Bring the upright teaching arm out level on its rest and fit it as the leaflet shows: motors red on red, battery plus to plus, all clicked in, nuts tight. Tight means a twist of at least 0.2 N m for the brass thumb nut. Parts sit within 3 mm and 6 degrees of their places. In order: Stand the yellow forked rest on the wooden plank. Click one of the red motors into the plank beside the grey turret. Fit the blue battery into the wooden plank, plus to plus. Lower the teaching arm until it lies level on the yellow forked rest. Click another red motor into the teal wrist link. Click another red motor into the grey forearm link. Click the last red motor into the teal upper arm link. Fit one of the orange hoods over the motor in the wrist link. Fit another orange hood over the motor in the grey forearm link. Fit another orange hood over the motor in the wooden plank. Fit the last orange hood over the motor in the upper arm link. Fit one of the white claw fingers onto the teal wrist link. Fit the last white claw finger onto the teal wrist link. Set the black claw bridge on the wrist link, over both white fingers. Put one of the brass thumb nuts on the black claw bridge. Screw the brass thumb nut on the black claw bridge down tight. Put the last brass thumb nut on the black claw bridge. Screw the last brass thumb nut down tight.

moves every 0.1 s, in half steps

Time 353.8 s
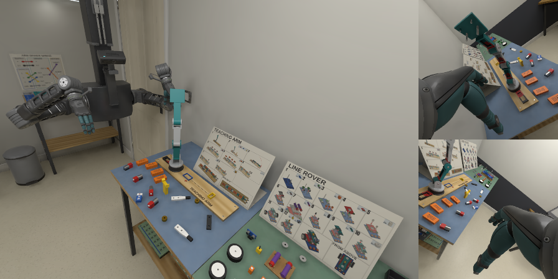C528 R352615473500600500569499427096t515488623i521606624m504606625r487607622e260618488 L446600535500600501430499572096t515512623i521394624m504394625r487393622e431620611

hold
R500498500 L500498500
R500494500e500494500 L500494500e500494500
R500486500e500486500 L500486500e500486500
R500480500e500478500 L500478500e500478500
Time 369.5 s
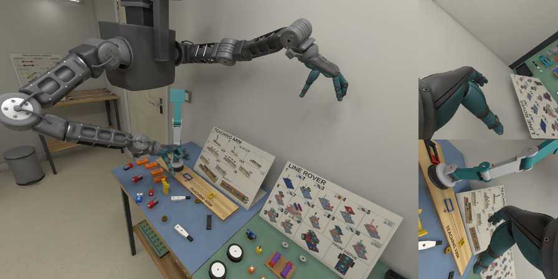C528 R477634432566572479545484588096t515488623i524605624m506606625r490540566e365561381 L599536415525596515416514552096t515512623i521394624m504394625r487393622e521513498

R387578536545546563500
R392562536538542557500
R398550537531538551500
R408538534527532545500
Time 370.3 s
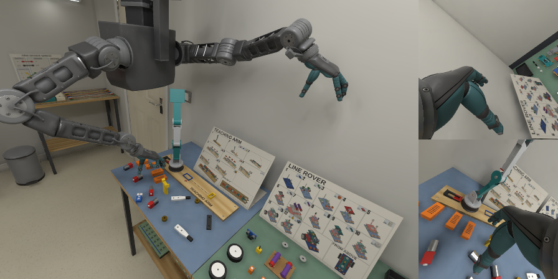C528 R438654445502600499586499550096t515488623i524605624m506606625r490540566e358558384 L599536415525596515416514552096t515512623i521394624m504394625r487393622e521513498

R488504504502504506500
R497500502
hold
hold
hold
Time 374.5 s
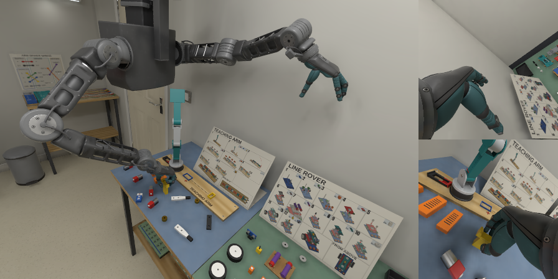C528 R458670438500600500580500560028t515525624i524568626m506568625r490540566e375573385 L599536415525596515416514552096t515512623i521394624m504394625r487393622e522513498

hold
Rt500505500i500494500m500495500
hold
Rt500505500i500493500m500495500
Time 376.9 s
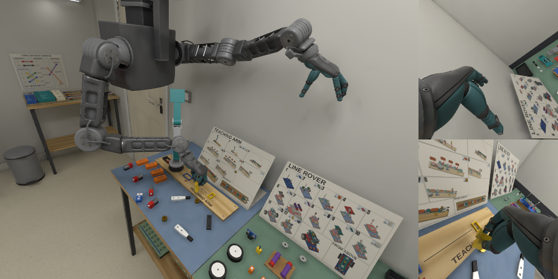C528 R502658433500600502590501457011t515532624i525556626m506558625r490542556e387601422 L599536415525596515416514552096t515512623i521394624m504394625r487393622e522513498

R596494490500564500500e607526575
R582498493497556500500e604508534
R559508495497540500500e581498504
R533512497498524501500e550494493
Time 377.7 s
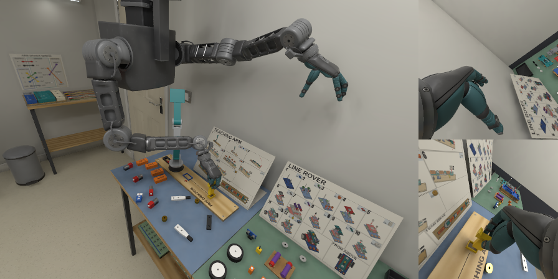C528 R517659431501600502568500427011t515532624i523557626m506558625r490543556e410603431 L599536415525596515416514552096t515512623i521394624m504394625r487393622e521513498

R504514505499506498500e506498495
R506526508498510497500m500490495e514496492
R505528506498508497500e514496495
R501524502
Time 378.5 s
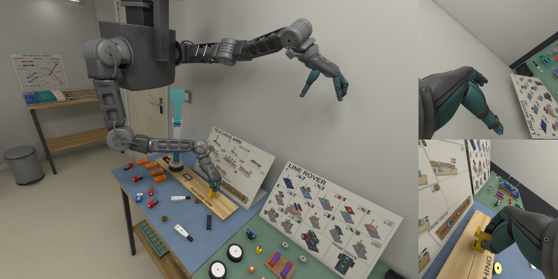C528 R519667433504600501565498424010t518532624i522557626m506557624r490543556e412603430 L599536415525596515416514552096t515512623i521394624m504394625r487393622e521513498

R484536495
R485532496
hold
R483520498
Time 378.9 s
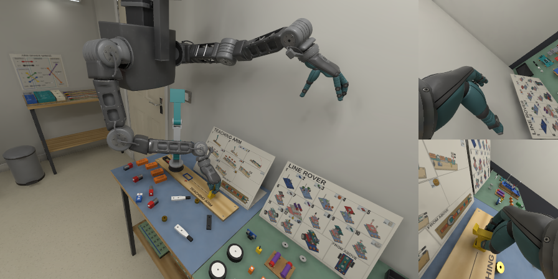C528 R519669433505600501564498423010t517532624i523557626m506557624r490543556e412603431 L599536415525596515416514552096t515512623i521394624m504394625r487393622e521513498

R482520496
hold
R484518495
R486512495
R489504496
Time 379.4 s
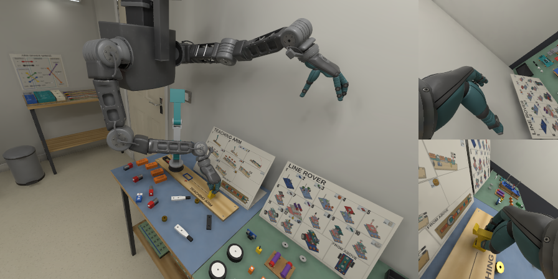C528 R519669433505600501564498423010t517532624i523557626m506557624r490543556e412603431 L599536415525596515416514552096t515512623i521394624m504394625r487393622e521513498

R494498495
R498494497
R499494498
hold
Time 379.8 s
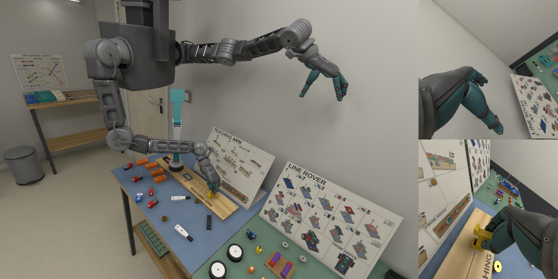C528 R518668432503600501564498423011t516532624i523557626m506558624r490543556e412603431 L599536415525596515416514552096t515512623i521394624m504394625r487393622e521513498

Rt500526490
hold
R500496500
R500484500
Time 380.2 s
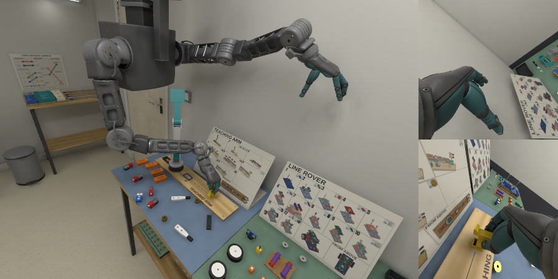C528 R518667432503600501564498423011t516532624i523557626m506558624r490543556e412603431 L599536415525596515416514552096t515512623i521394624m504394625r487393622e521513498

R502468499
R502460499
R500462500
R498476501
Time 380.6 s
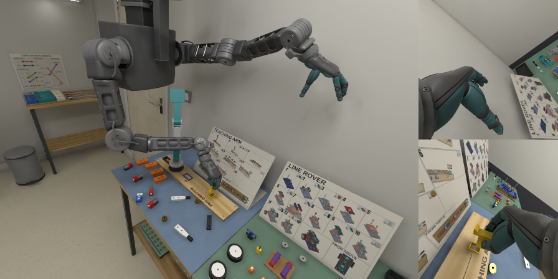C528 R518660432503600501564498423011t516532624i523557626m506558624r490543556e411603430 L599536415525596515416514552096t515512623i521394624m504394625r487393622e521513498

hold
hold
hold
hold
R498484501500498500500e499498486
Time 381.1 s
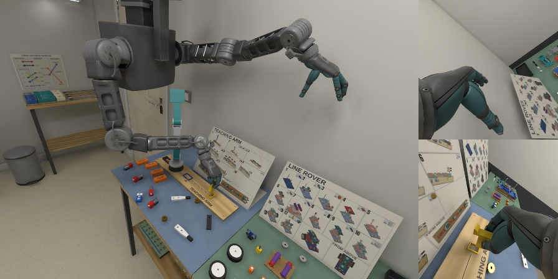C528 R518659432503600501564498423011t516532624i523557626m506558624r490543556e411603430 L599536415525596515416514552096t515512623i521394624m504394625r487393622e521513498

R491468502500492500500e491494469
R466470501500474500500e460492447
R437484503501454502500e425486431
R414500505501440502500e407478420
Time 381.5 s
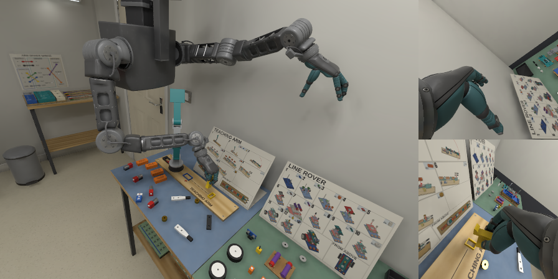C528 R512654433503600501576499435011t516532624i523557626m506558624r490543556e404601421 L599536415525596515416514552096t515512623i521394624m504394625r487393622e521513498

R410506508500436500500e406464416
R409512509500434500500e415452414
R409512509501434502500e426442413
R410512508501434502500e438434414
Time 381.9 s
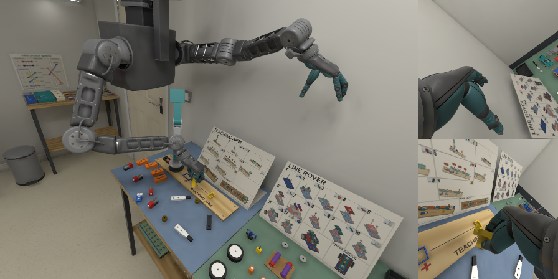C528 R493656434501600501597499476011t516532624i523557626m506558624r490543556e386592403 L599536415525596515416514552096t515512623i521394624m504394625r487393622e521513498

R410510508500434500500e450428417
R410510508500434500500
R409510506500434500500
R409510506500434500500
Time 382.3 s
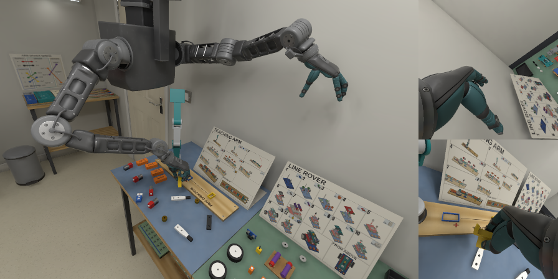C528 R475658436500600501597499523011t516532624i523557626m506558624r490543556e377577388 L599536415525596515416514552096t515512623i521394624m504394625r487393622e521513498

R413512508500436500500
R429520506501446502500
R448528504501460502500
R473530501500478500500
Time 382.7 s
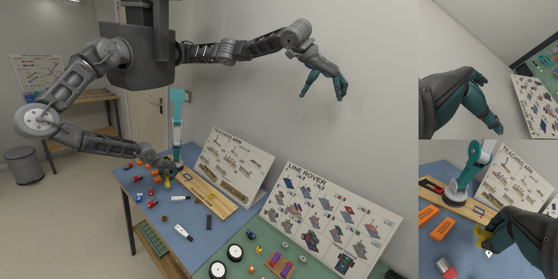C528 R460662438500600500582500557011t516532624i523557626m506558624r490543556e377566379 L599536415525596515416514552096t515512623i521394624m504394625r487393622e521513498

R488526501
R498524501
R500522500
R500524500
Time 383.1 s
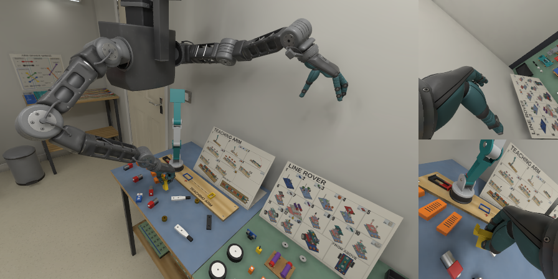C528 R458667438500600500580500560011t516532624i523557626m506558624r490543556e379568380 L599536415525596515416514552096t515512623i521394624m504394625r487393622e521513498

R500520500
R500514500
hold
hold
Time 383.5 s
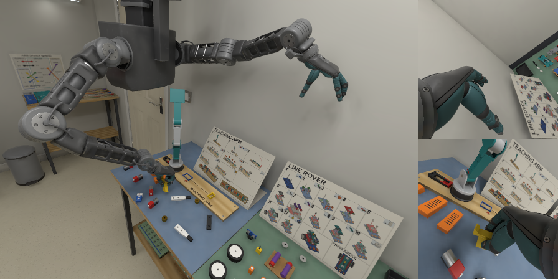C528 R458670438500600500580500560011t516532624i523557626m506558624r490543556e379569381 L599536415525596515416514552096t515512623i521394624m504394625r487393622e521513498

hold
Rt500513496i499492497m500494498
Rt500499500i500499500m500499500
Rt500498500i500502500m500502500
Rt500497500i500505500m500504500
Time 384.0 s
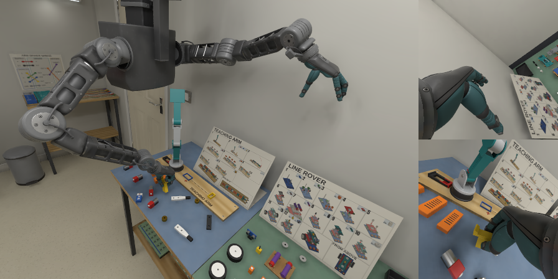C528 R458670438500600500580500560014t516529625i523558626m506559625r490543556e379569381 L599536415525596515416514552096t515512623i521394624m504394625r487393622e521513498

Rt500492500i500515500m500511500r500499502
Rt500491499i500514499m500512500r500499505
Rt500495499i500509499m500508500r500499505
Rt499499500i500502500r500499506
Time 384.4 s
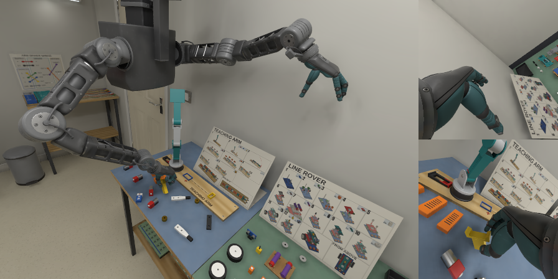C528 R458670438500600500580500560035t516521624i523572625m506571625r490542560e379569381 L599536415525596515416514552096t515512623i521394624m504394625r487393622e521513498

Rr500499505
Rr500499504
Rt500501500
hold
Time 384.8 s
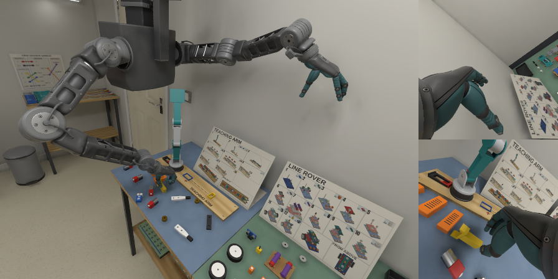C528 R458670438500600500580500560035t515522624i523572626m506571625r490540566e379569381 L599536415525596515416514552096t515512623i521394624m504394625r487393622e521513498

R500494500
R500480500
R504468495
R506462485
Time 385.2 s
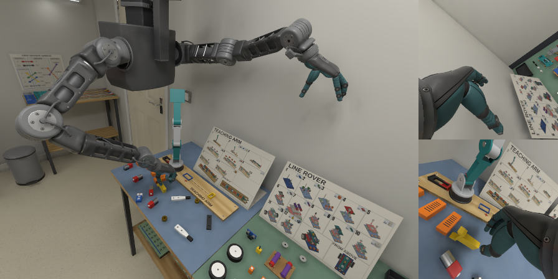C528 R459665437500600500580500560034t515522624i523571626m506571625r490540566e379568380 L599536415525596515416514552096t515512623i521394624m504394625r487393622e521513498

R511464472
R517468460
R520474457
R517480462
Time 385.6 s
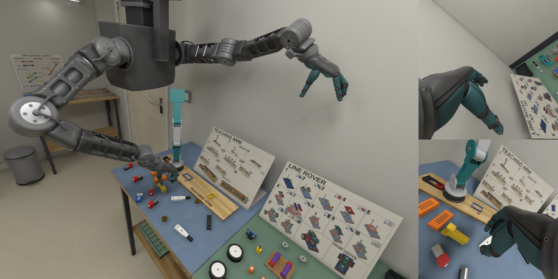C528 R462659429500600500580500560034t515522624i523571626m506571625r490540566e379561376 L599536415525596515416514552096t515512623i521394624m504394625r487393622e521513498

R510488477
R504494489
hold
hold
hold
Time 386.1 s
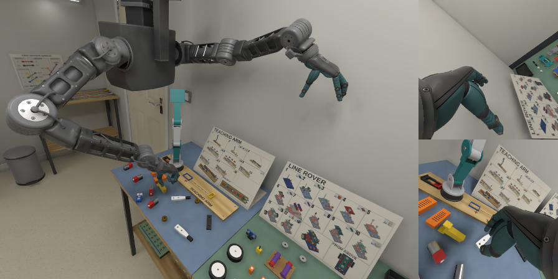C528 R463658427500600500580500560034t515522624i523571626m506571625r490540566e380559374 L599536415525596515416514552096t515512623i521394624m504394625r487393622e521513498

R491504514490500493500t500503499i500497499
R482508529481498484500t501508499i500494499m500497500r500500499
R471512542474498479500t500503500i500497500m501499500r500500501
R473510541470498477500t500508499i500496499m500496499r500500499
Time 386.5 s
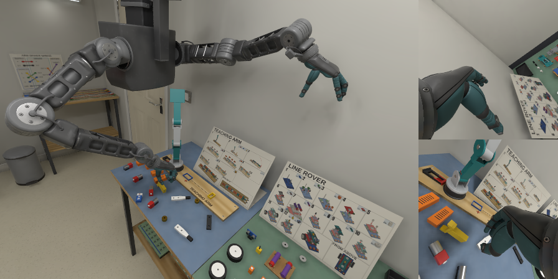C528 R460659431509599489579500561026t516528624i523567625m506569625r490540565e374563378 L599536415525596515416514552096t515512623i521394624m504394625r487393622e521513498

R471510542468498474500t499497500i501502500m500500501r500500501
R469510546467496473500t500496501
R466514548464496472500m500501501
R466514548461496469500e440540580
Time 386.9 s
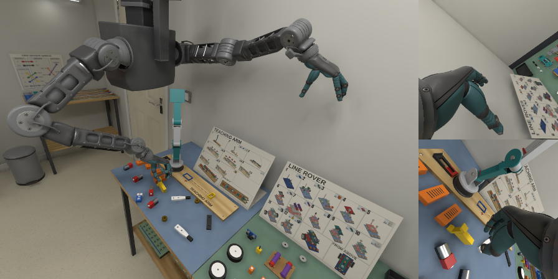C528 R454661440526591468578500563030t515525624i524569625m506569626r490540566e361572391 L599536415525596515416514552096t515512623i521394624m504394625r487393622e521513498

R467514545463498471500e446532578
R472512539468498474500
R482508529478498481500
R491502514487498490500
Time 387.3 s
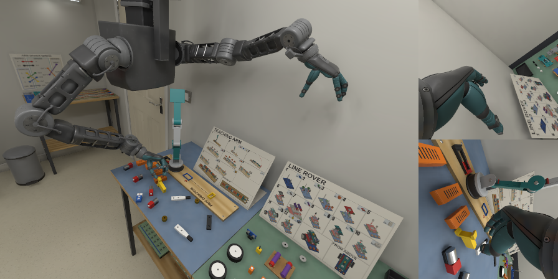C528 R449663447541576450577500564030t515524625i524569625m506569626r490540566e353577405 L599536415525596515416514552096t515512623i521394624m504394625r487393622e521513498

hold
hold
hold
R500514500
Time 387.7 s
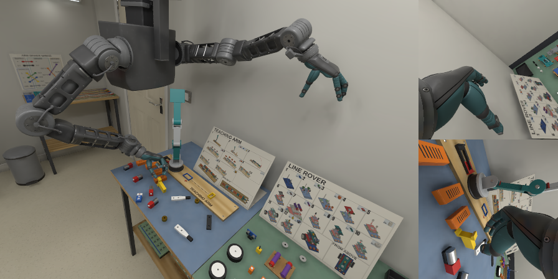C528 R448663447543574448577500564030t515524625i524569625m506569626r490540566e352578406 L599536415525596515416514552096t515512623i521394624m504394625r487393622e522513498

R502528499
R503542498501498502500
R505546496
R504544495
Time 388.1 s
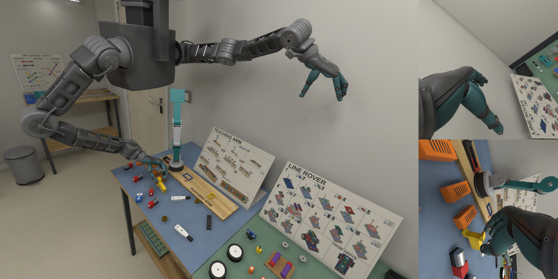C528 R449669447543575449576500565030t515524625i524569625m506569626r490540566e354581408 L599536415525596515416514552096t515512623i521394624m504394625r487393622e521513498

R503536498
R503530498
R503526498
R502516499
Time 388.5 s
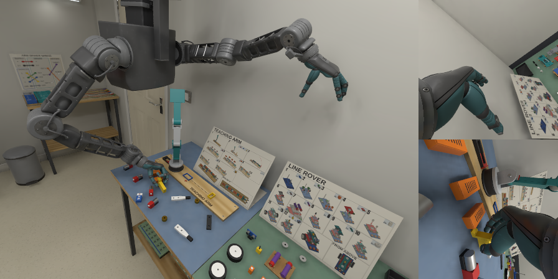C528 R450677447543575449576500565030t515524625i524569625m506569626r490540566e355584411 L599536415525596515416514552096t515512623i521394624m504394625r487393622e521513498

hold
R499500498
hold
Rt500507500i500496501m500494500
hold
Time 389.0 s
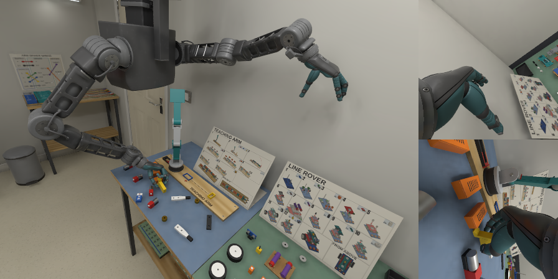C528 R450678446543575449576500565030t515524625i524569625m506569626r490540566e356584411 L599536415525596515416514552096t515512623i521394624m504394625r487393622e521513498

Rt500506500i500494500m500494500
Rt500505499i500492499m500494499
Rt500505500i500493500m500494500
Ri500494500m500495500
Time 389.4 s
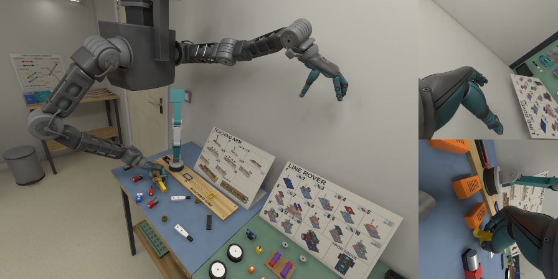C528 R450678446543575449576500565014t515532625i524560626m506560626r490540566e356584411 L599536415525596515416514552096t515512623i521394624m504394625r487393622e521513498

Rt500505499i499498499m500498499
Rt501515494i498494497m500495496r500500497
Rt502524490i497490495m500491494
Rt503524489i498488495m499489494r500500497
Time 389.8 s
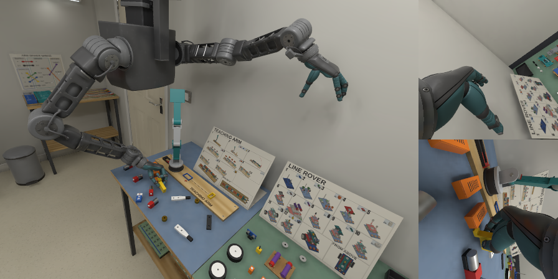C528 R449678446543575449576500565011t515534624i523560625m506560625r490540564e356584411 L599536415525596515416514552096t515512623i521394624m504394625r487393622e521513498

Rt503524491i498487495m499488495r500500497
Rr500500497
Rt502523491r500500497
Rr500500497
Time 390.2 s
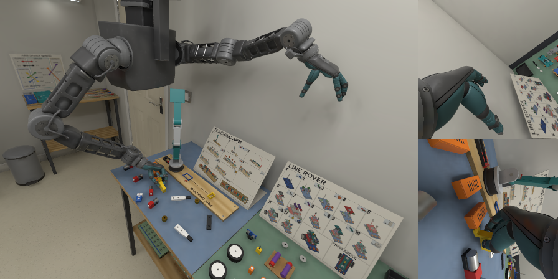C528 R449678446543575449576500565011t515534624i524560625m506560625r490540560e356584411 L599536415525596515416514552096t515512623i521394624m504394625r487393622e521513498

hold
R500498500r500501497
R502484499503500500500
R504470495506500505500
R510466490519500516500r500501499e513476448
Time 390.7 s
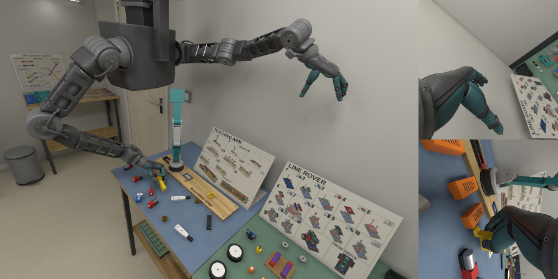C528 R450676446542576450576500565011t515534624i524560625m506560625r490541557e355582409 L599536415525596515416514552096t515512623i521394624m504394625r487393622e521513498

R516470488532500526500e543470417
R516478485541500531500e559466405
R514484485544500535500
R510490487544500535500
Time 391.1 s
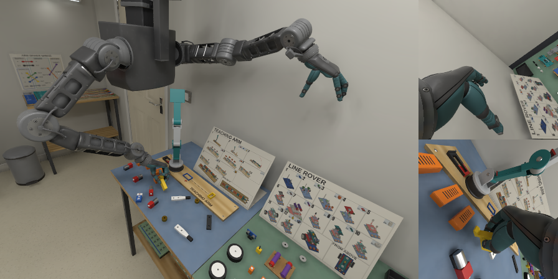C528 R452671444527591469576499564011t515534624i524560625m506560625r490542556e365576392 L599536415525596515416514552096t515512623i521394624m504394625r487393622e521513498

R513492488541500534500
R513496488539500531500
R512496489533500527500
R507498490531500524500
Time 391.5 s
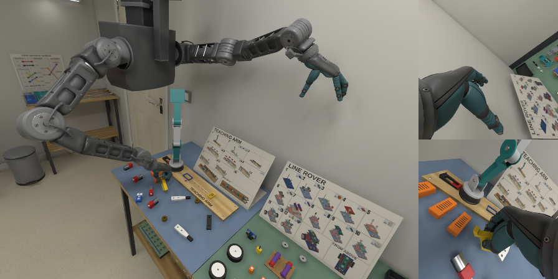C528 R454670443504600499577498564011t515534624i524560625m506560625r490542556e380568380 L599536415525596515416514552096t515512623i521394624m504394625r487393622e521513498

R507500492527500522500
R507500492520500517500
R506500501518500514500
R503500498517500512500
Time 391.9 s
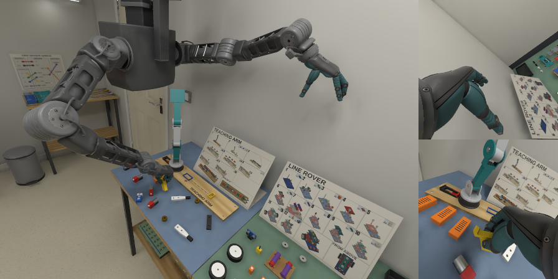C528 R454670443491599515577497564011t515534624i524560625m506560625r490542556e395561373 L599536415525596515416514552096t515512623i521394624m504394625r487393622e521513498

R510502500517502512500
R510502490514502512500e646436495
R507500482511502512500e609452505
R499500486512500513500e552476506
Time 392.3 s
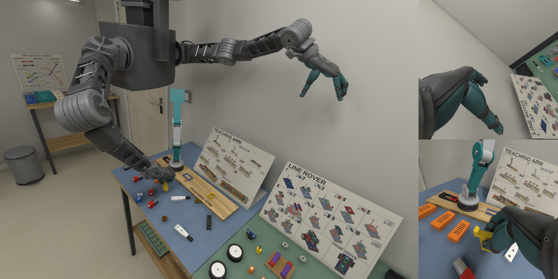C528 R456670441484596525578496563011t515534624i524560625m506560625r490542556e420551371 L599536415525596515416514552096t515512623i521394624m504394625r487393622e521513498

R500502493512500513500e522496506
R502502499512500513500e516500505
R502502496511500512500
R504502495513500510500e518504507
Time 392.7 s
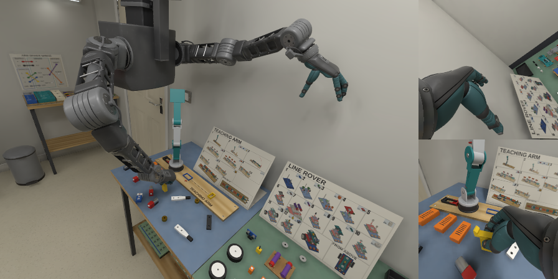C528 R456670441476591533578497563011t515534624i524560625m506560625r490542556e425550373 L599536415525596515416514552096t515512623i521394624m504394625r487393622e521513498

R505502496513500510500
R504508495518502514500e517514512
R508512494523502517500e524524519
R506518495518500514500e517528520
